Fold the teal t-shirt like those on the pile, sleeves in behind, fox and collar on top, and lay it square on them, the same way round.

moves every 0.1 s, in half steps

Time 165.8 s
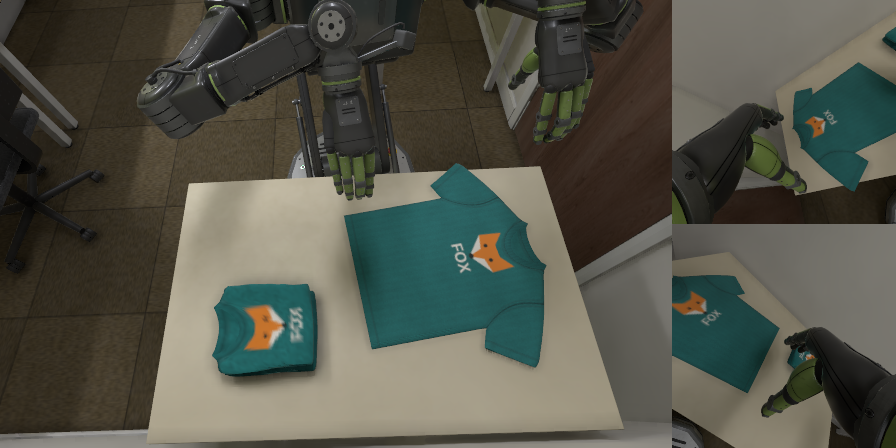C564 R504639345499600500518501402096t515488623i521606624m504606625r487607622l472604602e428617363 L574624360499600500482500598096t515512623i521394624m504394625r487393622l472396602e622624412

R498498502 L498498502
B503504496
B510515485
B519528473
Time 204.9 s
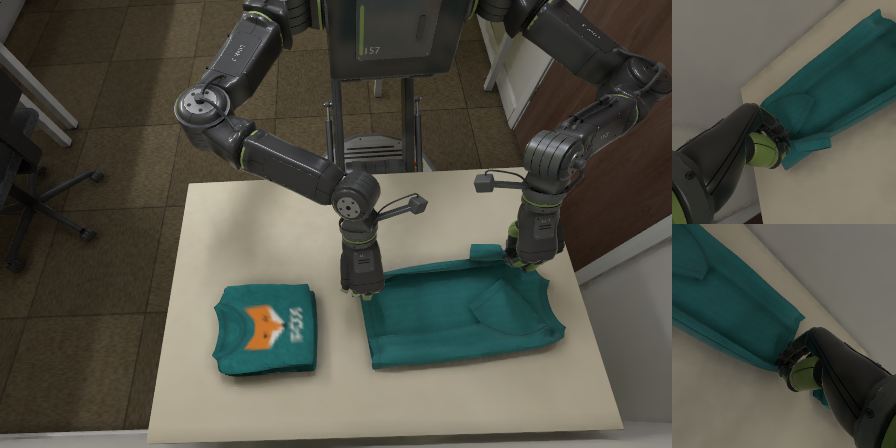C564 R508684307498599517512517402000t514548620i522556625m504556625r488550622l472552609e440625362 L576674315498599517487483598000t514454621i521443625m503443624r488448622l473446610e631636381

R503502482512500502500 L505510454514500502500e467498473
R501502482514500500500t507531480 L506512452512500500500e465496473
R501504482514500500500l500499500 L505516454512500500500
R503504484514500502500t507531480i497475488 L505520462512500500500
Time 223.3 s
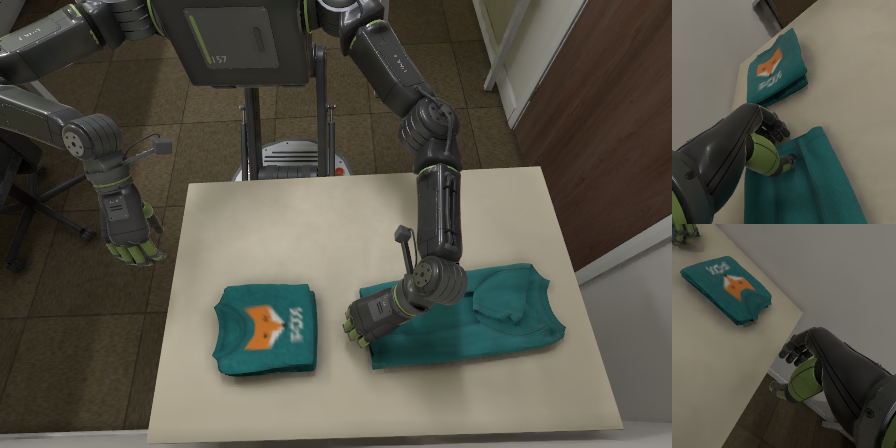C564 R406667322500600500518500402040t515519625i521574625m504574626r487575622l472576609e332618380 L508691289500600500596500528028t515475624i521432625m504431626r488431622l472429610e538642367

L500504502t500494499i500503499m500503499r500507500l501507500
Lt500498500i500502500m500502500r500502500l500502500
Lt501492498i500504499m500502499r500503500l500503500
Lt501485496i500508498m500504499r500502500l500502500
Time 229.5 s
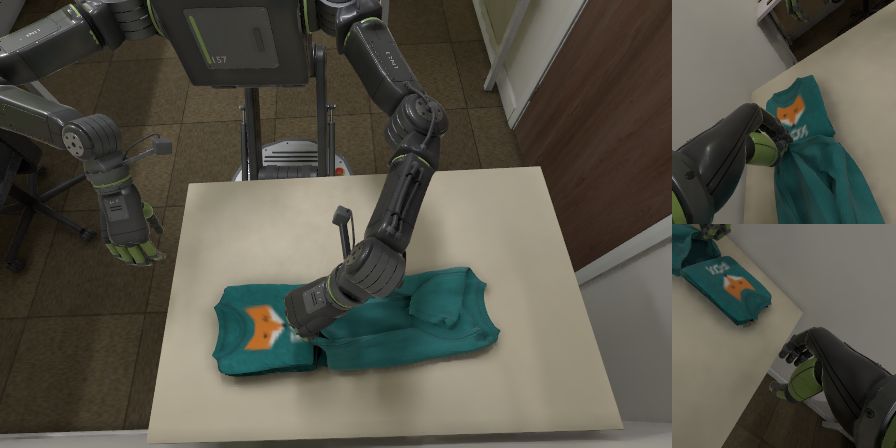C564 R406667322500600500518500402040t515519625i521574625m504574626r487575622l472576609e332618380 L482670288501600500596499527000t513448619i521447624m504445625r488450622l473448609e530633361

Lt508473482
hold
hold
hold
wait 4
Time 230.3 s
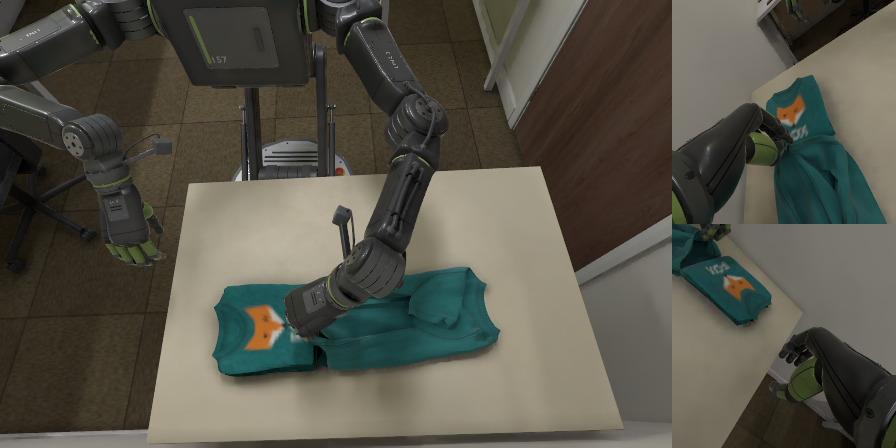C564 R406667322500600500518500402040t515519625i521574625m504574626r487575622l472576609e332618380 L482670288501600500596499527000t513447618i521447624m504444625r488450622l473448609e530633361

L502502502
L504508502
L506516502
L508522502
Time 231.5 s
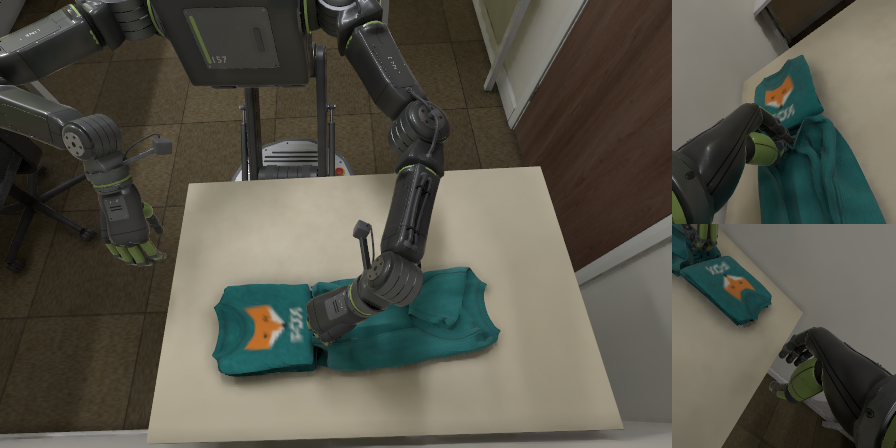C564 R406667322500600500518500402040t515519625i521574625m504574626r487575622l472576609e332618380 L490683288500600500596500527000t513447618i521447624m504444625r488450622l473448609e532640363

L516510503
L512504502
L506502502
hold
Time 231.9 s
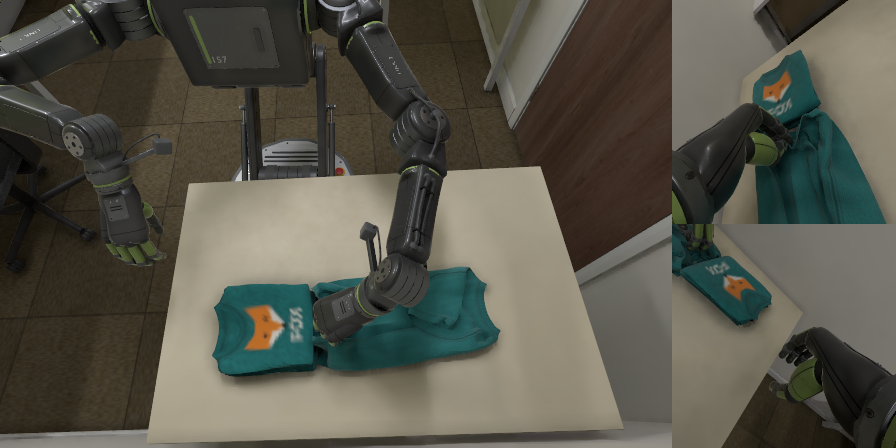C564 R406667322500600500518500402040t515519625i521574625m504574626r487575622l472576609e332618380 L492685288500600500596500527000t513447618i521447624m504444625r488450622l473448609e533640364

hold
hold
L490490504
L480482503
L476482501498500498500
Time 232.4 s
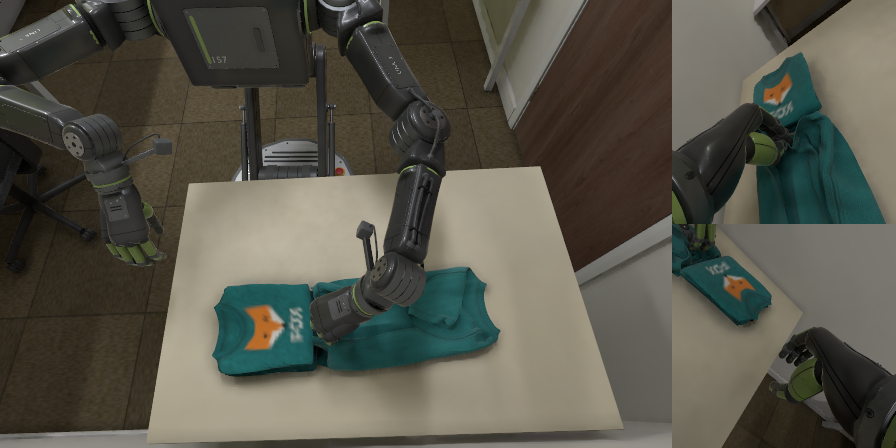C564 R406667322500600500518500402040t515519625i521574625m504574626r487575622l472576609e332618380 L490683288500600500596500527000t513447618i521447624m504444625r488450622l473448609e533640364

L476486501
L474490501
L470492499
L470494499
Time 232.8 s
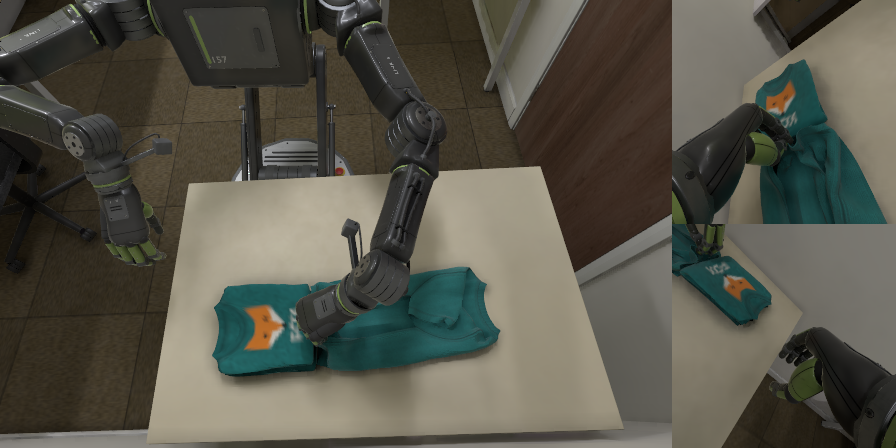C564 R406667322500600500518500402040t515519625i521574625m504574626r487575622l472576609e332618380 L484682288501600500596499527000t513447618i521447624m504444625r488450622l473448609e530639362

L474496499t507475484i498520490
L482496499t506483490i498515493m501510495r500499500l500498500
L490496500t503503501i499502498m500502498r500493500l499493500
L494498502t503518506i500494501m500497500r500489500l500491500
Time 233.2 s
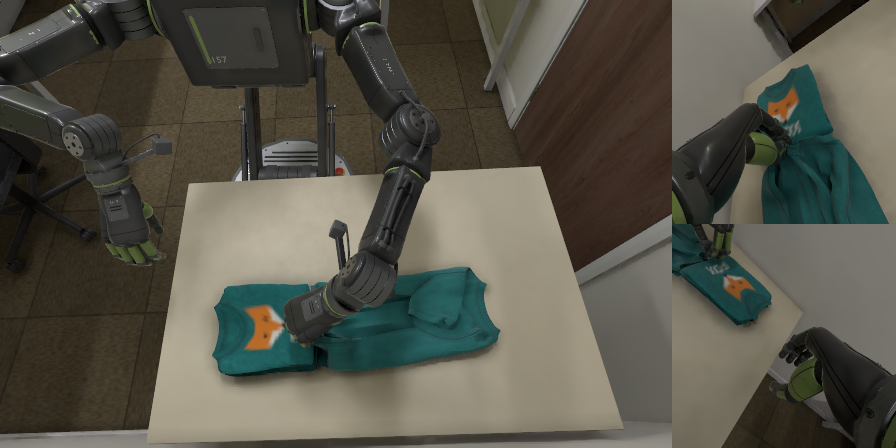C564 R406667322500600500518500402040t515519625i521574625m504574626r487575622l472576609e332618380 L480681287501600500596500527000t511447618i519446624m504443626r488448622l472446609e528639361

L496498502t505522506i502492501m501496499r500492499
L496498502t505528507i501488502m501494500r500492500l500493500
L494496502i501492501m500495500l500494500
L488494500t500508500i500494500m500494500r500494500l500492500
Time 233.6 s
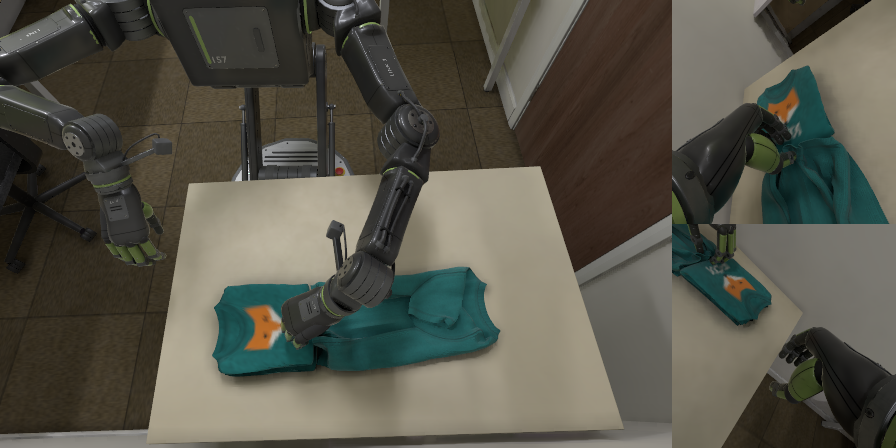C564 R406667322500600500518500402040t515519625i521574625m504574626r487575622l472576609e332618380 L479681287501600500596500527022t516473625i521436626m504437625r488437622l472436609e527639361

L484494499t499501499m500496500r500495500l500494500
L484494499t499501499i500496500m500495500r500495500l500494500
L488490502r500496500
L494484502500496500500t500502500e500486496
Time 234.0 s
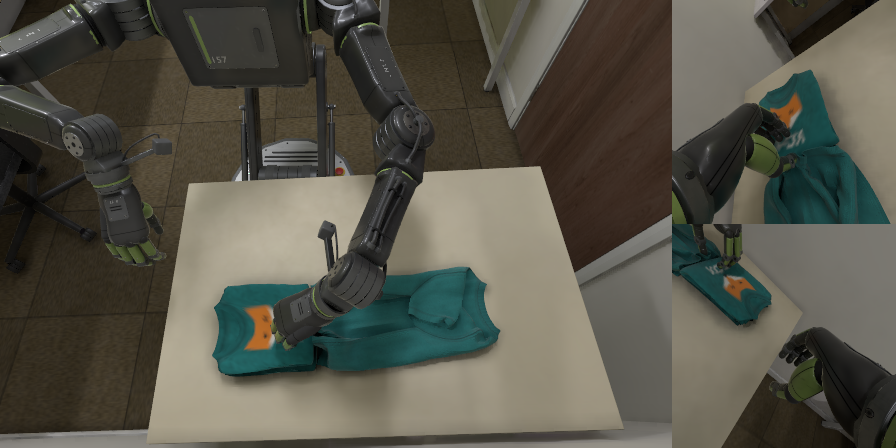C564 R406667322500600500518500402040t515519625i521574625m504574626r487575622l472576609e332618380 L475680287501600500596500527029t515475624i521431626m504431625r488431622l472429609e525639360

L498478502500494500500t500502500i500498500m500498500r500498500l500498500
L502468502500494500500
L502460502500492502500i500498500r500498500l500498500
L504452502500492502500t500501500m500499500r500499500
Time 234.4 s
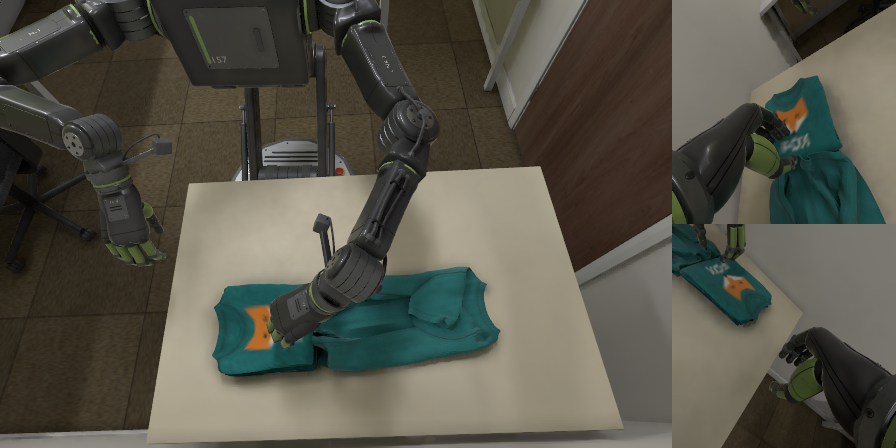C564 R406667322500600500518500402040t515519625i521574625m504574626r487575622l472576609e332618380 L475674287500600500595500532033t515477624i521429626m504429625r488429622l472427609e527635360

L506452504500492500500
L504468504
hold
hold
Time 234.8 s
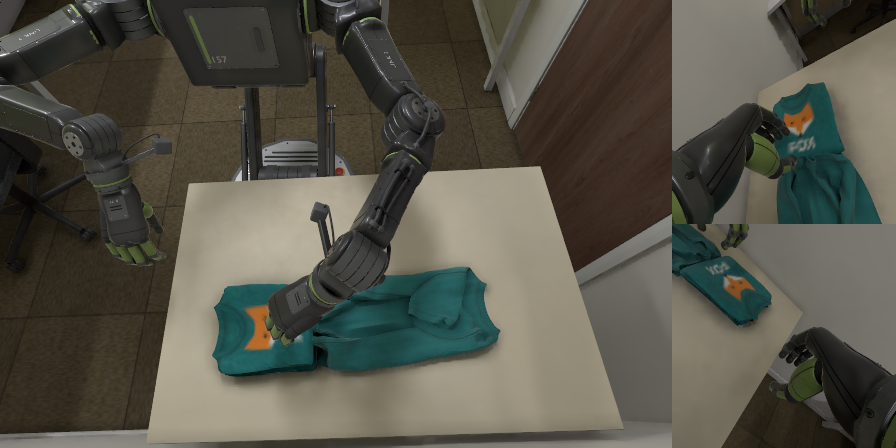C564 R406667322500600500518500402040t515519625i521574625m504574626r487575622l472576609e332618380 L476667287500600500594500535034t515477624i521429626m504429625r488428622l472426609e528632360

hold
hold
L510496502
L524494505500498500500
L546492507500492500500
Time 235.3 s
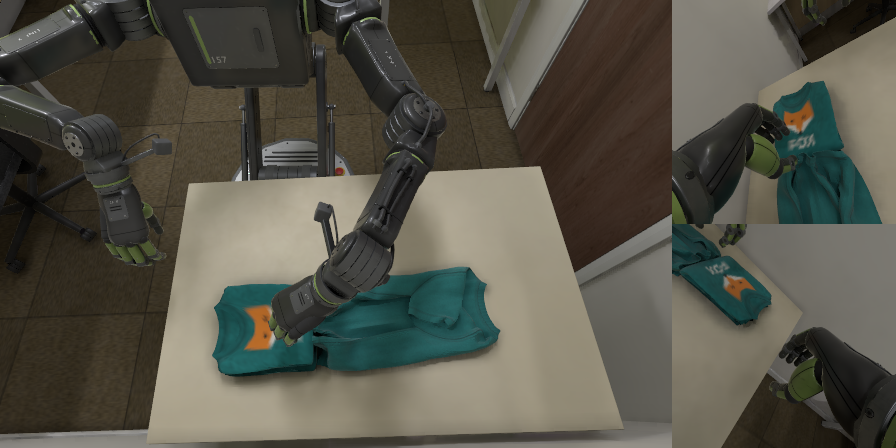C564 R406667322500600500518500402040t515519625i521574625m504574626r487575622l472576609e332618380 L478667287500600500594500535034t515477624i521428626m504429625r488428622l472426609e530632361

L566492510500490500500t500501500r500499500
L580492511498490500500
L588492511500488500500
L590494511500488500500e547494530
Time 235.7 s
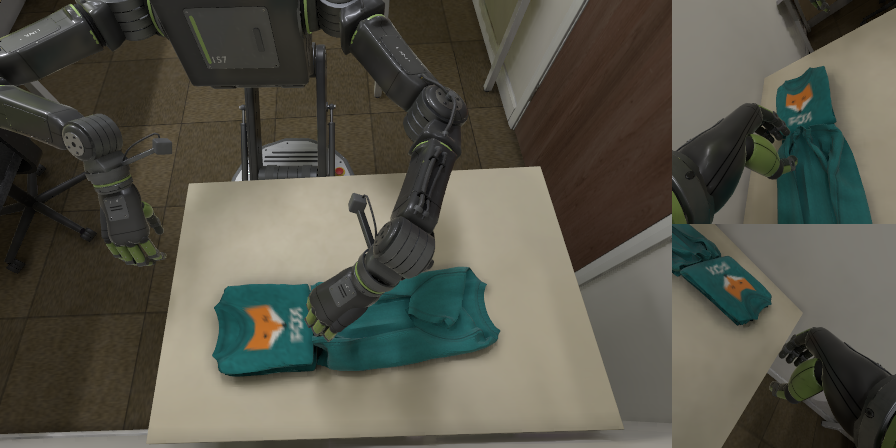C564 R406667322500600500518500402040t515519625i521574625m504574626r487575622l472576609e332618380 L495666289500600500590500543035t515478624i521428626m504429625r488427622l472426609e540633367

L590496513500488500500i500499500m500499500l500499500
L588496513500486500500
L586498513500486500500
L586502513500488500500
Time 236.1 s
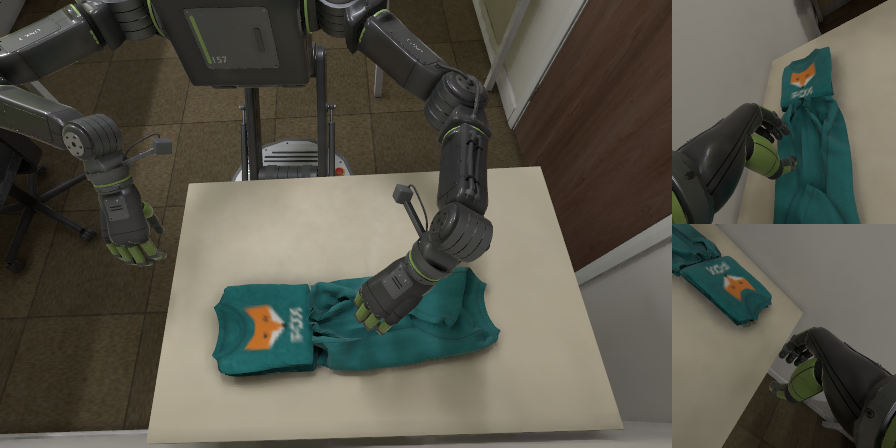C564 R406667322500600500518500402040t515519625i521574625m504574626r487575622l472576609e332618380 L515665292500600499585500552036t515478624i521428626m504428625r488427622l472425609e550633374

L586506511500490500500
L584516511500492500500
L582526513500492500500
L580536513500490500500e519504521
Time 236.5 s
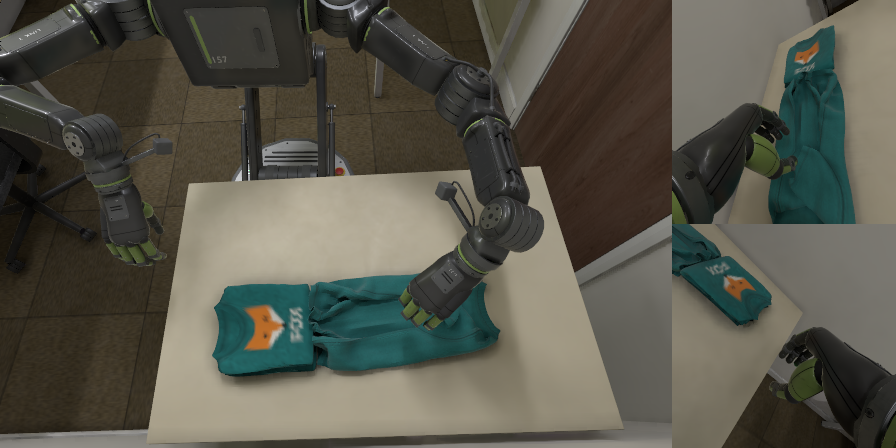C564 R406667322500600500518500402040t515519625i521574625m504574626r487575622l472576609e332618380 L534670294500600499581500558036t515478624i521428626m504428625r488427622l472425609e555634379

L578540513500490500500
L572540512500492500500
L560538510500492500500
L542526507500494498500
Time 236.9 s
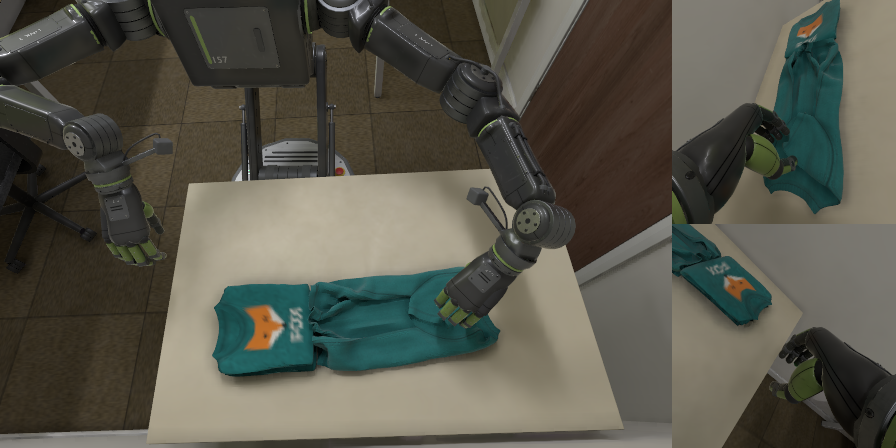C564 R406667322500600500518500402040t515519625i521574625m504574626r487575622l472576609e332618380 L550679296499600500577501564036t515478624i521428626m504428625r488427622l472425609e557636382

L524514505
L508504502
hold
hold
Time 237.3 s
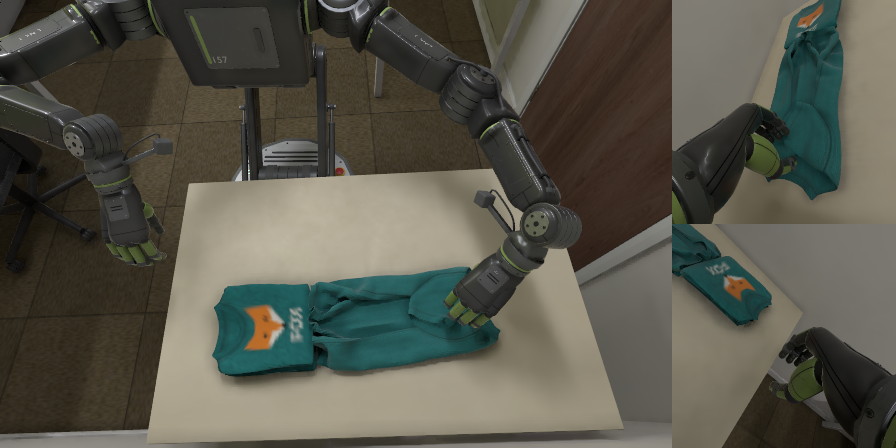C564 R406667322500600500518500402040t515519625i521574625m504574626r487575622l472576609e332618380 L553681296500600500577500564036t515478624i521428626m504428625r488427622l472425609e557636382

hold
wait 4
L496496502
hold
hold
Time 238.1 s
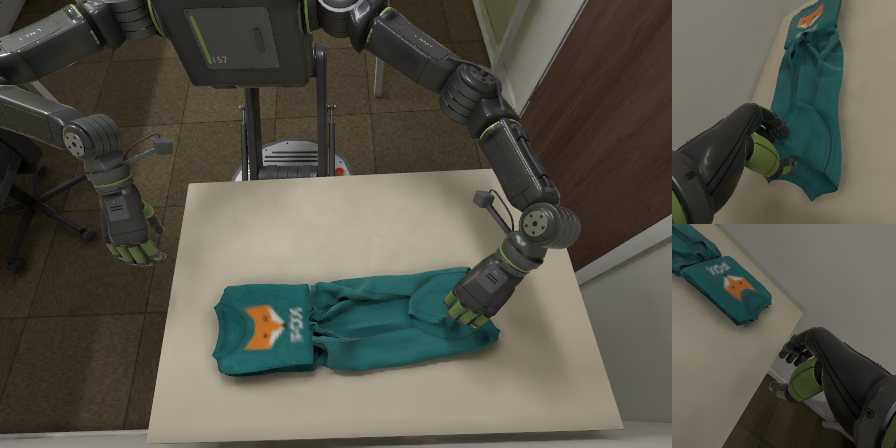C564 R406667322500600500518500402040t515519625i521574625m504574626r487575622l472576609e332618380 L553681296500600500577500564036t515478624i521428626m504428625r488427622l472425609e557636382

hold
L500498502
L500504502
L498508502
L498508502
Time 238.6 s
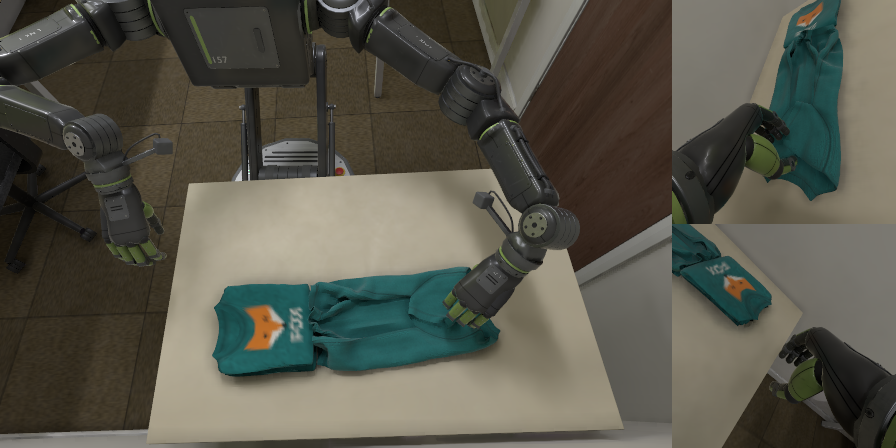C564 R406667322500600500518500402040t515519625i521574625m504574626r487575622l472576609e332618380 L553683296500600500577500564036t515478624i521428626m504428625r488427622l472425609e557637382

L500508502500498500500
L500508500
L500508500
L498506502
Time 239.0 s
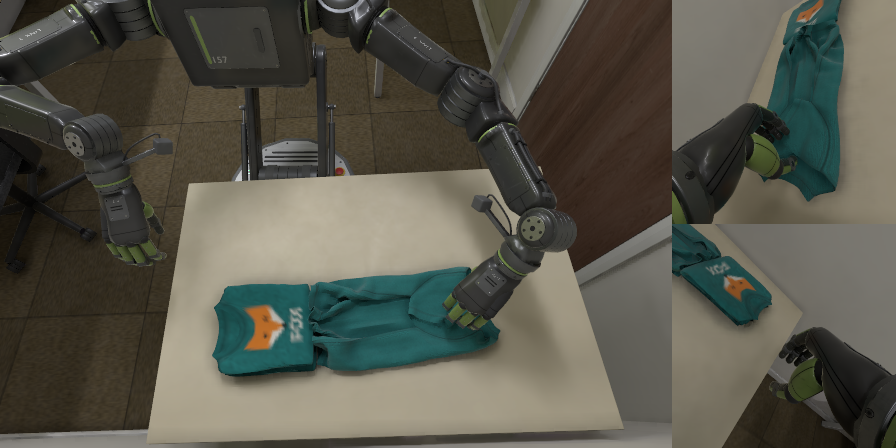C564 R406667322500600500518500402040t515519625i521574625m504574626r487575622l472576609e332618380 L553685296500600500576500565036t515478624i521428626m504428625r488427622l472425609e557638382

L498506502
L498508502
L498508502
L500508500
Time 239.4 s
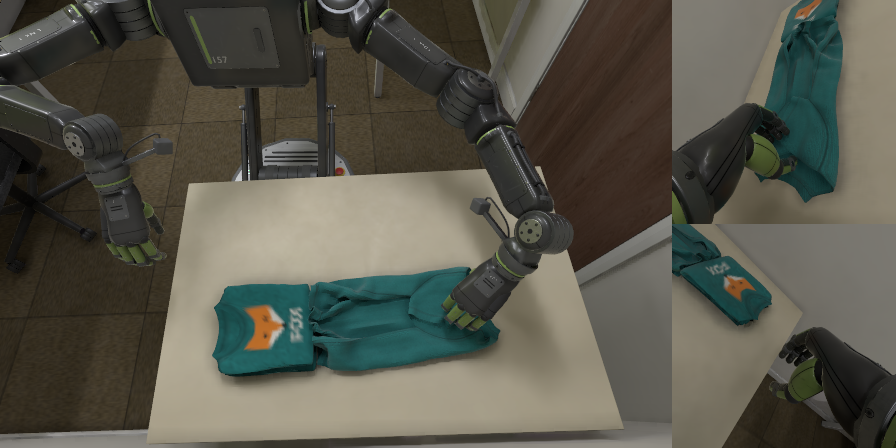C564 R406667322500600500518500402040t515519625i521574625m504574626r487575622l472576609e332618380 L553687296500600500576500565036t515478624i521428626m504428625r488427622l472425609e557639382

L500508500
L498508502
L498508502
L500508502
